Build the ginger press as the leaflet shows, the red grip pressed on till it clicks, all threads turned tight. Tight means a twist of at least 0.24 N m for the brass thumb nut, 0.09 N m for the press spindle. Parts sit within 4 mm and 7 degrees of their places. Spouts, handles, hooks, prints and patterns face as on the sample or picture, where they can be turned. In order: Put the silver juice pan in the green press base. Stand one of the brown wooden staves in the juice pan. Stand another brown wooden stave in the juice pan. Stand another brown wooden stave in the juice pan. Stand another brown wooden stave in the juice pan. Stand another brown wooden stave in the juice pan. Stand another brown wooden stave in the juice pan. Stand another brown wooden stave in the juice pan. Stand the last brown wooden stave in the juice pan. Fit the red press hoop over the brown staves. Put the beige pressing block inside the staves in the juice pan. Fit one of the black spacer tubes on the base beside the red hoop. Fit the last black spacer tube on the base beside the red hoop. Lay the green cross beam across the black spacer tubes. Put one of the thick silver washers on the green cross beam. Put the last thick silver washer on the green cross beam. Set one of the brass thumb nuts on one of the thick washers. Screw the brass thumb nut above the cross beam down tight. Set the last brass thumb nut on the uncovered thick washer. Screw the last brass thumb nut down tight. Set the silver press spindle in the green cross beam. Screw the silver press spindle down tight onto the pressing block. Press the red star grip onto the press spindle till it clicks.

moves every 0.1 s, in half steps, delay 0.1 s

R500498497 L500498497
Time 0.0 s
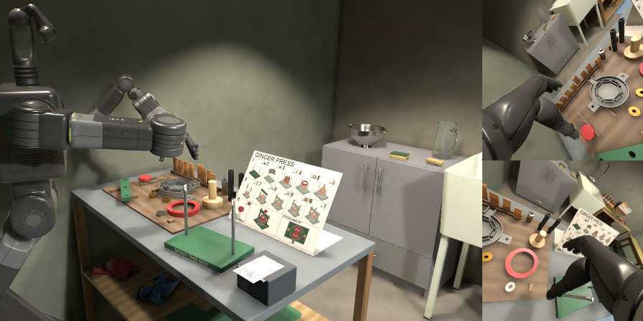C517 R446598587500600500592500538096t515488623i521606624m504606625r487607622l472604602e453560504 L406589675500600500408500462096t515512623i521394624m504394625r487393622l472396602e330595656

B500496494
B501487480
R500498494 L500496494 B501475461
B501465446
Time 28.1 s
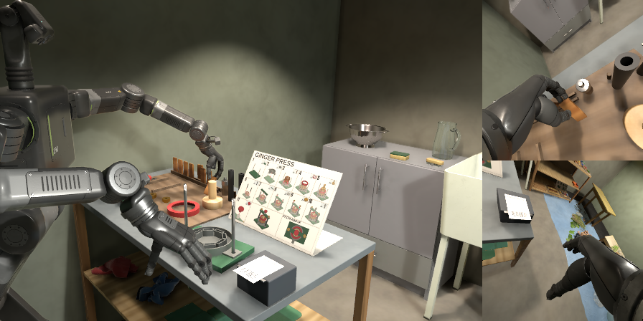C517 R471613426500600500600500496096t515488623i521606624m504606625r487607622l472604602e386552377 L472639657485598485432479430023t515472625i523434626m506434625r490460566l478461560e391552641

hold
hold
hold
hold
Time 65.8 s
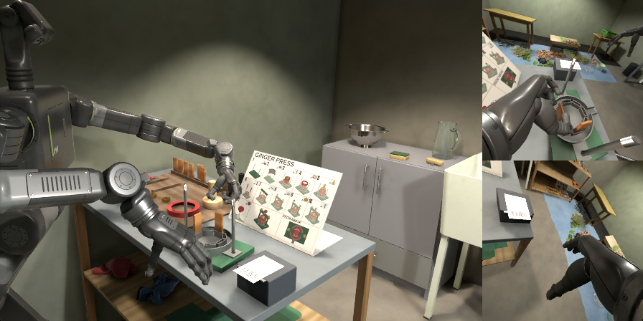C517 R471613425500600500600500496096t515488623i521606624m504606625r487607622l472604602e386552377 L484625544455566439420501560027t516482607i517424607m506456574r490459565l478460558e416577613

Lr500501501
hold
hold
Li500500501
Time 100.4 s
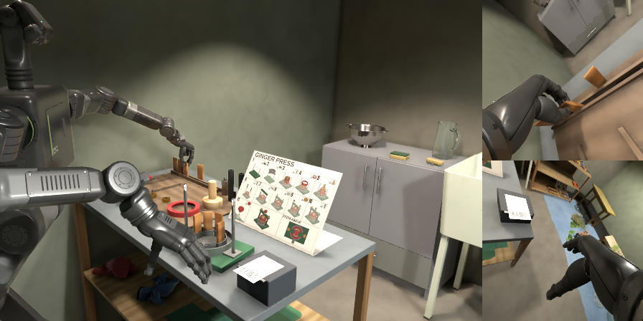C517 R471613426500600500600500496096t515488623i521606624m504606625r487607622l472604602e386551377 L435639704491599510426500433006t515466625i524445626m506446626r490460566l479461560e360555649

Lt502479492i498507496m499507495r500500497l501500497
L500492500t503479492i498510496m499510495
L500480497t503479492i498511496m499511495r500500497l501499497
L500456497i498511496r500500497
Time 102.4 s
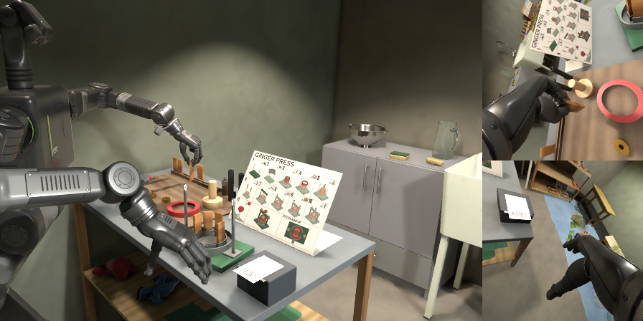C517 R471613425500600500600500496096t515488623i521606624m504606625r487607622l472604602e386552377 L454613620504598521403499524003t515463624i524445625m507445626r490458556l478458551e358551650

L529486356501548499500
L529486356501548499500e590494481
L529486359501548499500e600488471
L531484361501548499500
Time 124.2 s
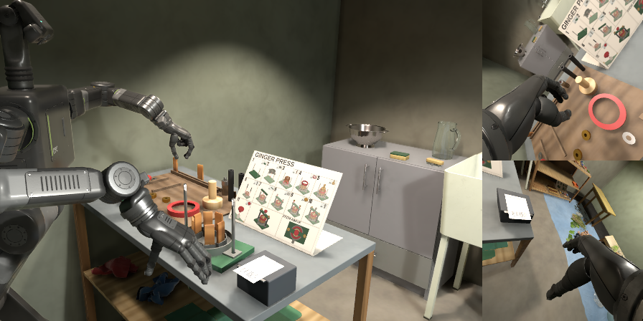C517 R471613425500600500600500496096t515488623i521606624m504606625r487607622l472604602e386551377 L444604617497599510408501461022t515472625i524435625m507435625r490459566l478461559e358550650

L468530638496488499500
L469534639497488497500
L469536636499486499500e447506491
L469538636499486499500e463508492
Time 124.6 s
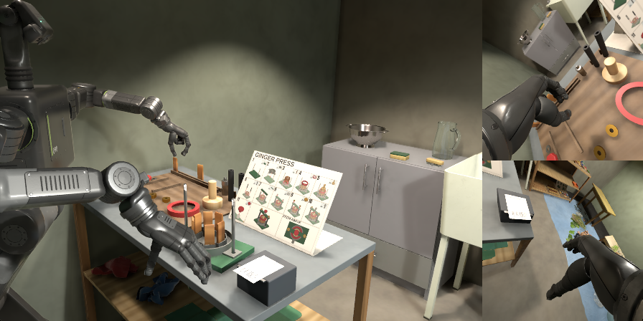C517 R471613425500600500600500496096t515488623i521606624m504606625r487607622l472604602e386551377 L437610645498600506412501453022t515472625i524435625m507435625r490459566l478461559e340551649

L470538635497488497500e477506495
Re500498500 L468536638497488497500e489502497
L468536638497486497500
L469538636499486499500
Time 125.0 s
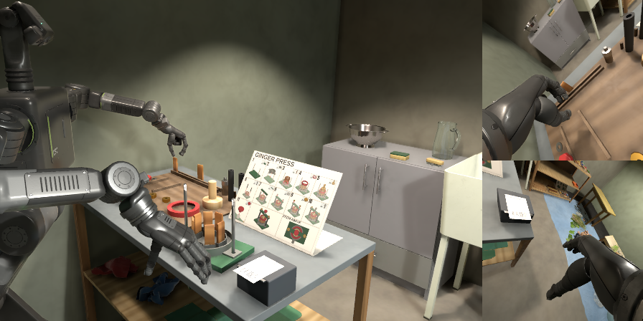C517 R471613426500600500600500496096t515488623i521606624m504606625r487607622l472604602e386552377 L431617673498600504416501445022t515472625i524435625m507435625r490459566l478461559e335552647

L470538635499486499500
L469538636499488499500
L470536629497488500500
L474532619497488500500
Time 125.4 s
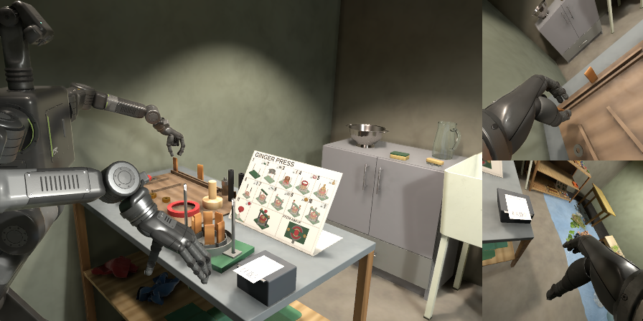C517 R471613426500600500600500496096t515488623i521606624m504606625r487607622l472604602e386552377 L424625700499600501422500438022t515472625i524435625m507435625r490459566l478461559e340552649

L480524597499490499500
L487516568501494499500
L494510536
hold
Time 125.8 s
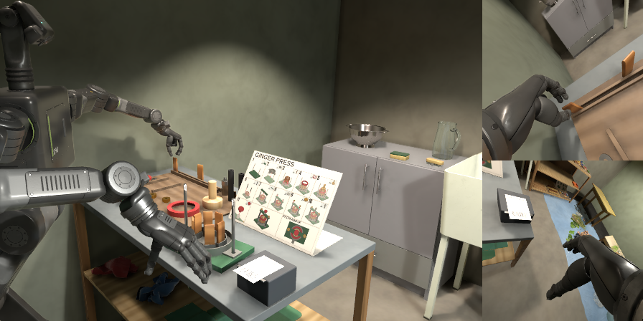C517 R471613426500600500600500496096t515488623i521606624m504606625r487607622l472604602e386552377 L419631720500600500426500433022t515472625i524435625m507435625r490459566l478461559e353554650

L500498500
hold
hold
hold
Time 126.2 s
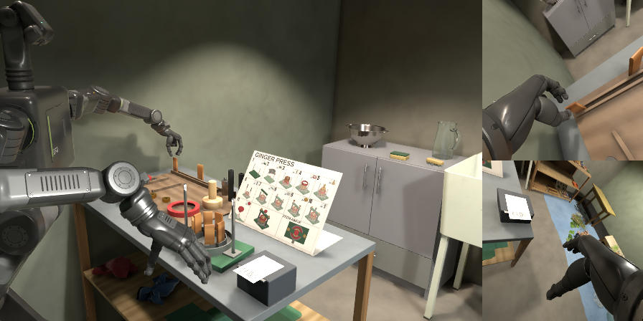C517 R471613426500600500600500496096t515488623i521606624m504606625r487607622l472604602e386552377 L419631722500600500426500433022t515472625i524435625m507435625r490459566l478461559e355555650

hold
L504498496
hold
L504498496
hold
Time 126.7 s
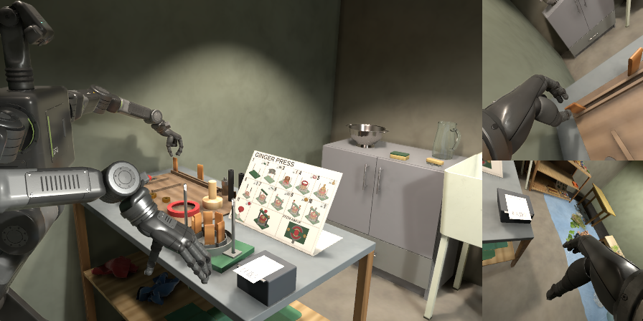C517 R471613426500600500600500496096t515488623i521606624m504606625r487607622l472604602e386552377 L419631721500600500426500433022t515472625i524435625m507435625r490459566l478461559e355555650

hold
hold
L501506499499498499500
L503516497
L503528497
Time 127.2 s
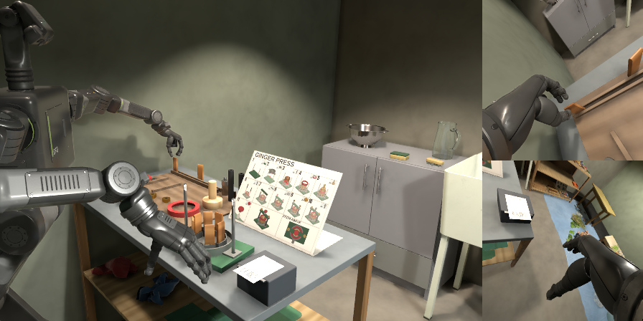C517 R471613426500600500600500496096t515488623i521606624m504606625r487607622l472604602e386552377 L419632721500600499427500432022t515472625i524435625m507435625r490459566l478461559e356555650

L503532497
L501526499
L500516500e516502498
L501506499
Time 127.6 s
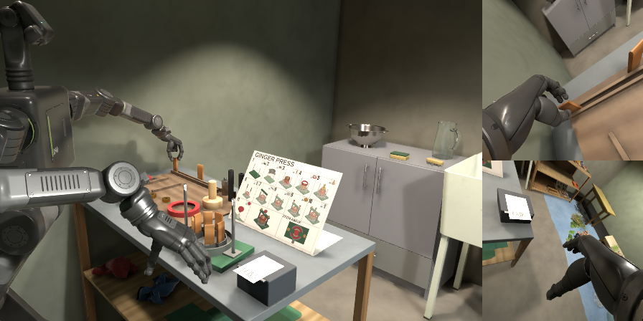C517 R471613426500600500600500496096t515488623i521606624m504606625r487607622l472604602e386552377 L419638721500600499427500432022t515472625i524435625m507435625r490459566l478461559e359558649

hold
hold
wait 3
Lt500497500i500502500m500503500
Lt500494500i500505500m500505500
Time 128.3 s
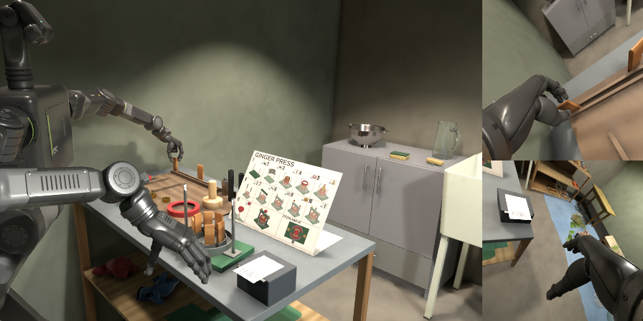C517 R471613426500600500600500496096t515488623i521606624m504606625r487607622l472604602e386552377 L419639721500600499427500432022t515472625i524435625m507435625r490459566l478461559e360557649

Lm500505500
Lt500495500i500505500m500505500
Lt500495500i500505500m500505500
Lt500495500i500505500m500505500
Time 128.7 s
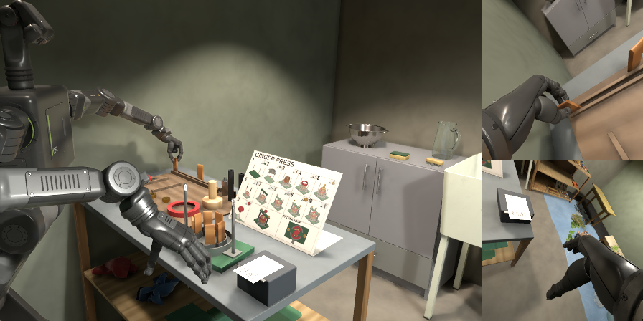C517 R471613426500600500600500496096t515488623i521606624m504606625r487607622l472604602e386552377 L420639721500600499427500432011t515466625i524440625m507440625r490459566l478461559e360557649

Lt499495500i500505500m500506500
Lt500496499i499502500m500502499
Lt501488495i498505498m499505497r500500498l501500498
Lt502479491i498508496m499508495r500500497
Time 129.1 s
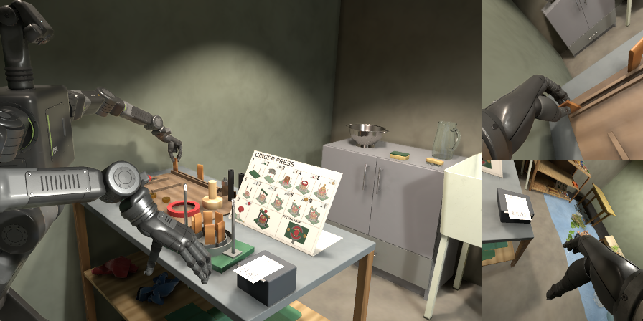C517 R471613426500600500600500496096t515488623i521606624m504606625r487607622l472604602e386552377 L420639721500600499427500432006t515465625i524444626m507444626r490459566l478461559e360557649

Lt502478491i498510496m499510495l501500497
L501488499i498511496m499510495r500500497
L500472497r500500497l501500498
L501444496l501500498
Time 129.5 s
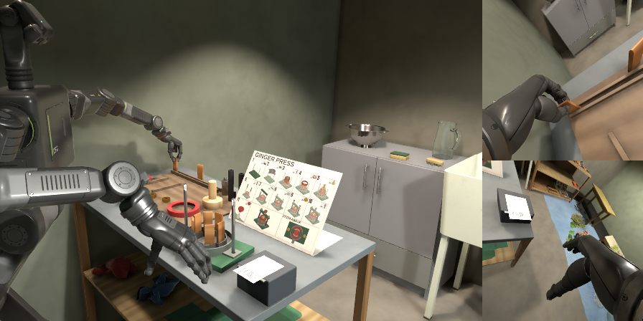C517 R471613426500600500600500496096t515488623i521606624m504606625r487607622l472604602e386552377 L420638721500600499427500432003t515462624i524444625m506444625r490460563l479461557e360557649

L504424490i498510496r500500497l500500498
L516418469500504500500
L531424444501506501500r500499497l500500498
L549442414503510503500
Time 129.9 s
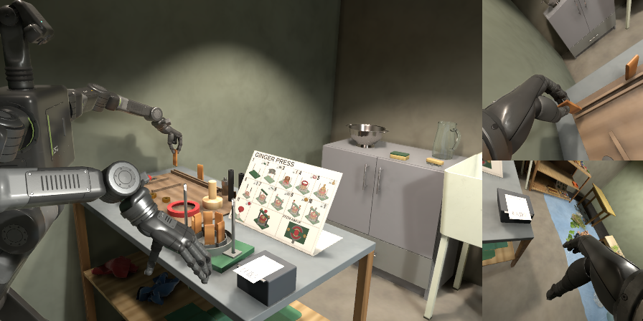C517 R471613426500600500600500496096t515488623i521606624m504606625r487607622l472604602e386552377 L421626719500600499426500433003t515462624i524444625m506444625r490460559l479461554e352552650

L561458393503510503500
L567468381501512501500r499499498l500499498
L568468377501512501500
L568470377500512503500
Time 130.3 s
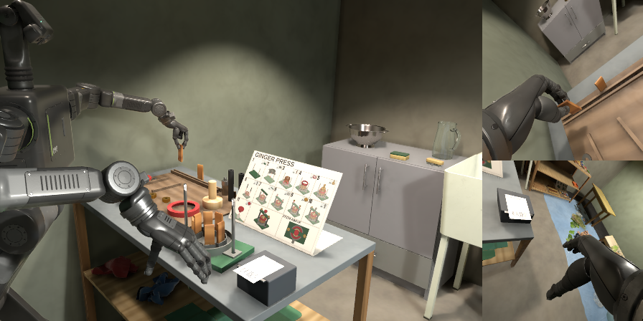C517 R471613426500600500600500496096t515488623i521606624m504606625r487607622l472604602e386552377 L431616700499600501422500438003t515462624i524444625m506444625r490459557l479460553e345551649

L568470377500512503500r500498499l500499499
L568470377500512503500
L568470380503512503500
L568470380503514503500
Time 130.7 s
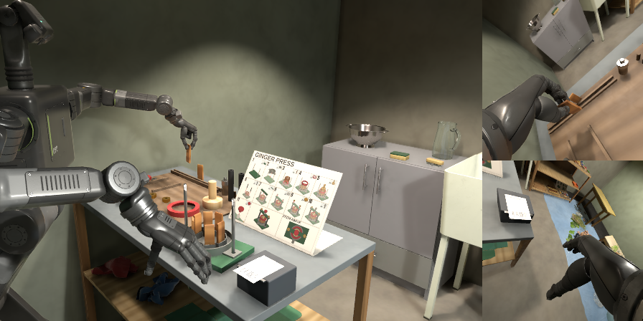C517 R471613426500600500600500496096t515488623i521606624m504606625r487607622l472604602e386552377 L445611675498600502417499444003t515462624i524444625m506444625r490457556l478459551e348551649

L568470380500514503500e564490500
L567470378500512503500e571486498
L568470377501512501500e579484493
Re500502500 L561476378501512501500e580486488
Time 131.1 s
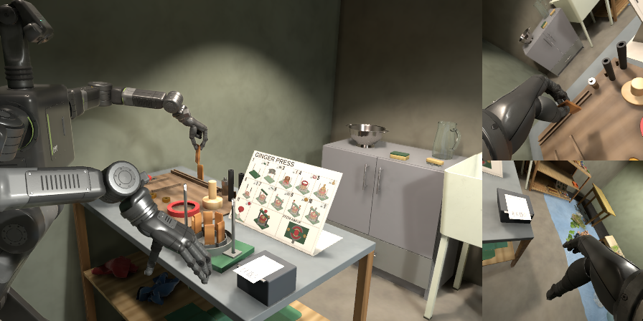C517 R471612426500600500600500496096t515488623i521606624m504606625r487607622l472604602e386551377 L458604651497600504412499452003t515462624i524444625m506444625r490457556l478459551e360549649

L555480376501512501500e582486481
L544490370501512501500e582486478
L537496366501512501500
L532500365501512501500
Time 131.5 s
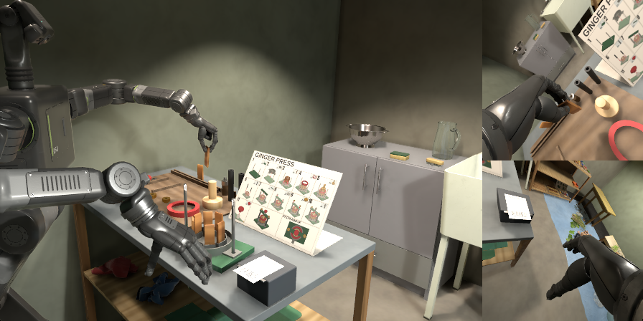C517 R471613425500600500600500496096t515488623i521606624m504606625r487607622l472604602e386552377 L470601627496600506409499459003t515462624i524444625m506444625r490457556l478459551e377546646

L531504364501512501500
L528504364501512501500e589490453
L528504364501512501500e594488443
L528502366501512501500e592492436
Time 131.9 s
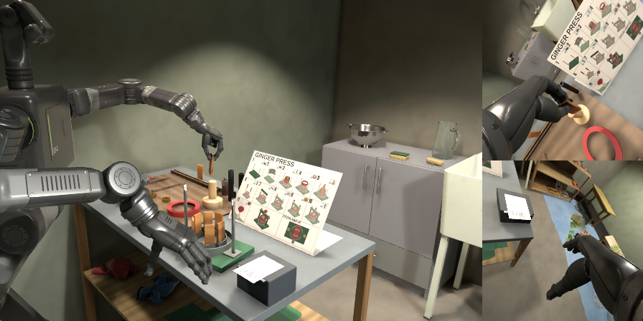C517 R471613425500600500600500496096t515488623i521606624m504606625r487607622l472604602e386551377 L476602599495600508406498467003t515462624i524444625m506444625r490457556l478459551e394545639

L528504364501512501500e593498423
L528504364501512501500e590496415
L527504365501512501500
L527500365503512500500
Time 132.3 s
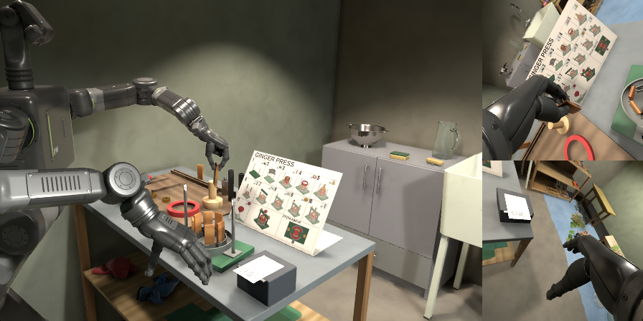C517 R471613425499600500600501496096t515488623i521606624m504606625r487607622l472604602e386552377 L482603572495599510403497474003t515462624i524444625m506444625r490457556l478459551e413544624

L527506365503512500500
L527508371501512501500e561504393
L526514381501510501500e550508396
L519538408500508500500e538522411
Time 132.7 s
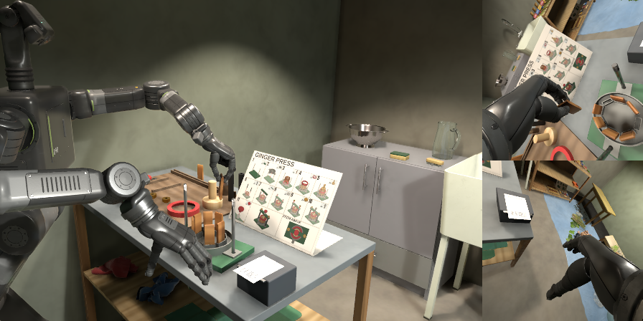C517 R471613425500600500600500496096t515488623i521606624m504606625r487607622l472604602e386552377 L488604545494599512402497482003t515462624i524444625m506444625r490457556l478459551e427545604

L510568438500506500500e523540439
L504588473e512548464
L501590493e504550482
L497572503e501542490
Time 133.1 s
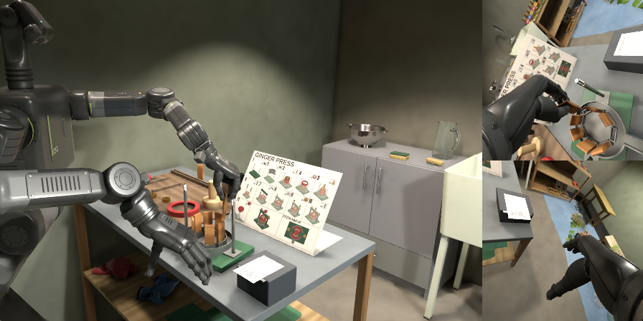C517 R471613425500600500600500496096t515488623i521606624m504606625r487607622l472604602e386551377 L491616530494599513401496487003t515462624i524444625m506444625r490457556l478459551e432551591

L497544503
L499518501
L497504500
hold
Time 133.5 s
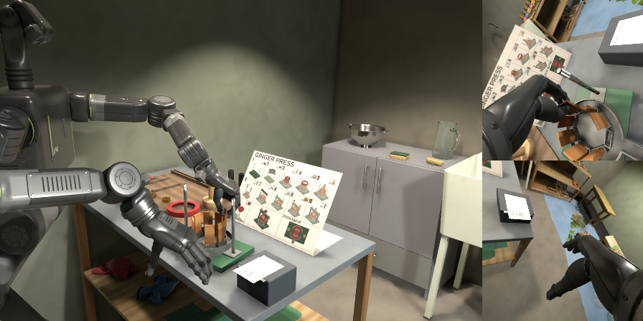C517 R471613425500600500600500496096t515488623i521606624m504606625r487607622l472604602e386552377 L491627531494599513401496487003t515462624i524444625m506444625r490457556l478459551e432557589

hold
Li498511495l500499500
hold
hold
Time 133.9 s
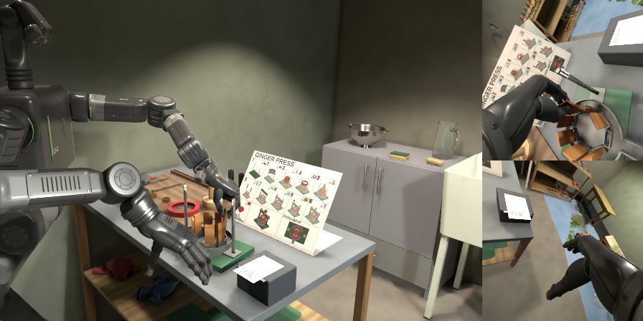C517 R471613425500600500600500496096t515488623i521606624m504606625r487607622l472604602e386552377 L491627531495599513401496487003t515462624i524444625m506444625r490457556l478459551e432557589

L496496504
L494496506
hold
hold
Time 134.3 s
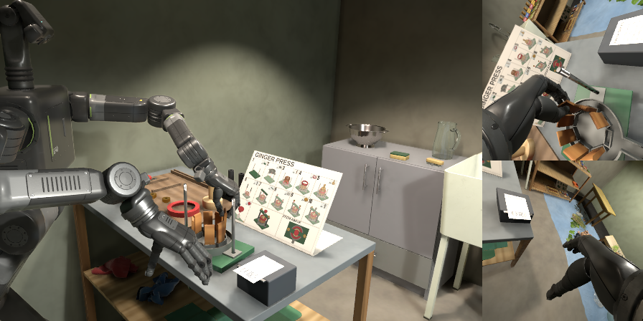C517 R471613425500600500600500496096t515488623i521606624m504606625r487607622l472604602e386552377 L491627531495599513401496487003t515462624i524445625m506444625r490457556l478458551e432557590

hold
L500502503501498496500
L500506503501498493500
L497510503
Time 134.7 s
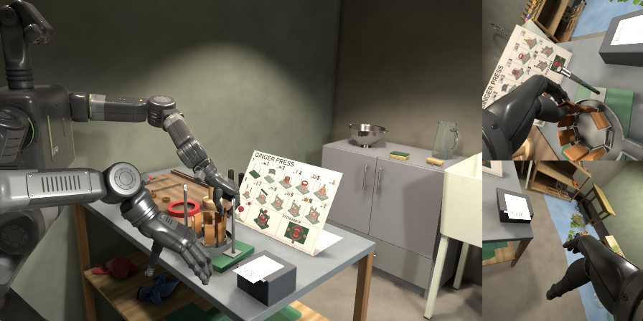C517 R471613425500600500600500496096t515488623i521606624m504606625r487607622l472604602e386552377 L491627531496599513401498486003t515462624i524445625m506444625r490457556l478458551e432557590

L497508503
hold
L499502501
L499502499
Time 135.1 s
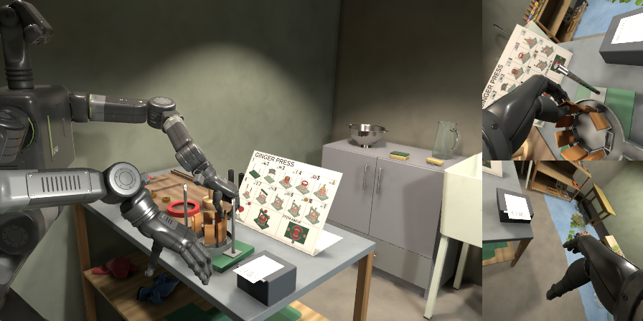C517 R471613425500600500600500496096t515488623i521606624m504606625r487607622l472604602e386552377 L491629531497599513401499486003t515462624i524445625m506444625r490457556l478458551e432558590

hold
L499500499
L499498499
L496500502496500499500
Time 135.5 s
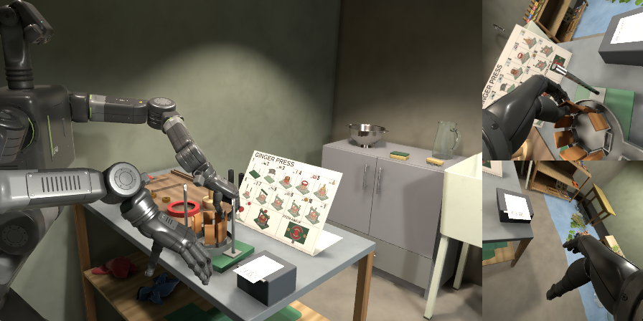C517 R471613425500600500600500496096t515488623i521606624m504606625r487607622l472604602e386552377 L491629531497599513401499486003t515462624i524445625m506444625r490457556l478458551e432559589

L494502506493500496500
L493506513489498495500
L493508516486498495500
L493510516483500495500
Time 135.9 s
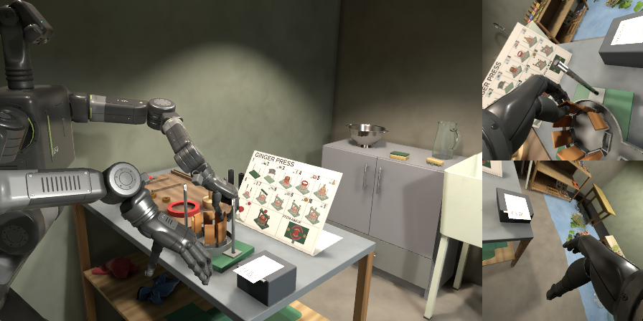C517 R471613425500600500600500496096t515488623i521606624m504606625r487607622l472604602e386552377 L491630532500600508401501485003t515462624i524445625m506444625r490457556l478458551e431560592

L495512514486500495500
L496514510
L497514503e499504501
hold
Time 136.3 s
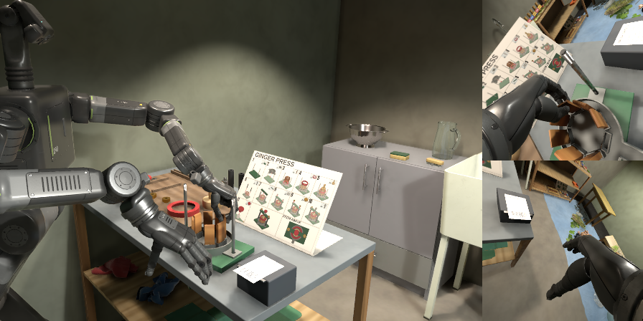C517 R471613425500600500600500496096t515488623i521606624m504606625r487607622l472604602e386552377 L490633534502600500401502485003t515462624i524445625m506444625r490457556l478458551e429563598

L499502501
hold
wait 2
Lt502484494i498508497m500508496
L499496501t501495498i499503499m500503499
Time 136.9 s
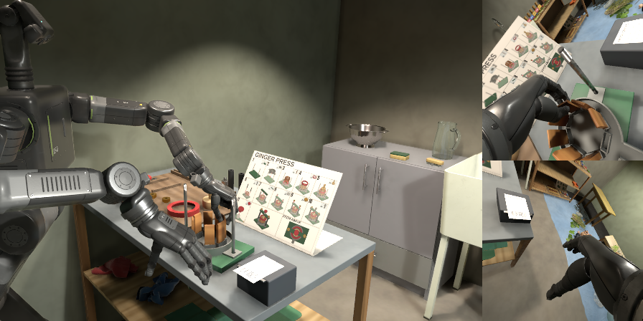C517 R471613425500600500600500496096t515488623i521606624m504606625r487607622l472604602e386552377 L490634533502600500401502485003t515463624i524444625m506444625r490457556l478458551e429563597

Lt500501500i500499500m500499500
L499494501t500501500
L499486501t500501500i500498500m500498500
L497472503t500502500i500498500m500498500
L497444503t500505500i500494500m500494500r500501501l500501501
